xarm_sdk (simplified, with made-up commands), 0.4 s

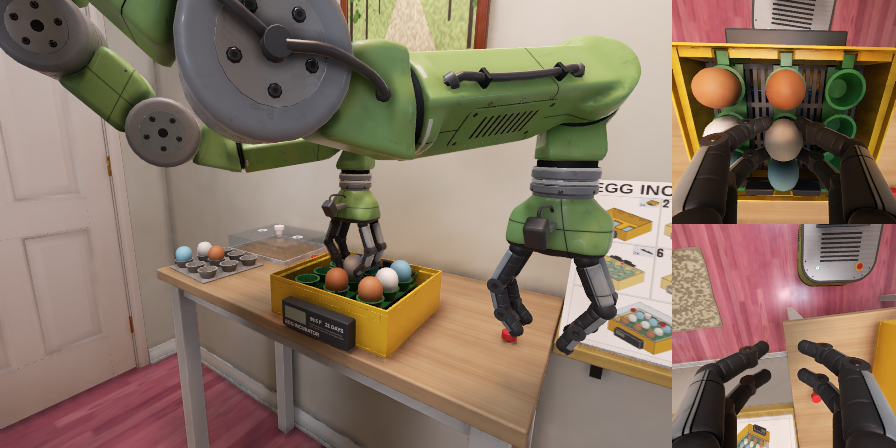R 396 -338 126, 0 0 -100, 0 100 0, 31, tips 18 -24 147, 18 23 147, -18 24 147, -18 -24 147. L 459 -1 101, -1 0 -100, -10 100 0, 23, tips 19 18 146, 18 -21 146, -18 -19 146, -18 18 146. Base. Camera -21 -409 320, 71 67 -21, 69 -73 0
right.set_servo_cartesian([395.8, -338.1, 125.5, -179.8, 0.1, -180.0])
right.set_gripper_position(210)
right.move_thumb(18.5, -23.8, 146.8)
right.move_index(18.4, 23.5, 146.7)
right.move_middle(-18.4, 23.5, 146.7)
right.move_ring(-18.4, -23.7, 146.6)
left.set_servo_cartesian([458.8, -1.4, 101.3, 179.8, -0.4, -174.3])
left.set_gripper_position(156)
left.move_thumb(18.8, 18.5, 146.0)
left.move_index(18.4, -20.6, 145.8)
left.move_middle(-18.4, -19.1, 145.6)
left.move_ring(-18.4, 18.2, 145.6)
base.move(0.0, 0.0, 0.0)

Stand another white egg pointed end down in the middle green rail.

right.set_servo_cartesian([395.8, -338.3, 125.4, -179.8, 0.1, -180.0])
right.set_gripper_position(211)
right.move_thumb(18.5, -23.3, 146.6)
right.move_index(18.4, 23.4, 146.7)
right.move_middle(-18.4, 23.0, 146.9)
right.move_ring(-18.4, -23.1, 146.9)
left.set_servo_cartesian([459.5, -0.7, 89.5, 179.9, 0.0, -174.3])
left.set_gripper_position(57)
left.move_thumb(18.0, 9.5, 142.9)
left.move_index(18.4, -7.8, 141.8)
left.move_middle(-18.4, -7.1, 141.6)
left.move_ring(-18.4, 6.5, 141.7)
base.move(0.1, 0.1, 0.0)
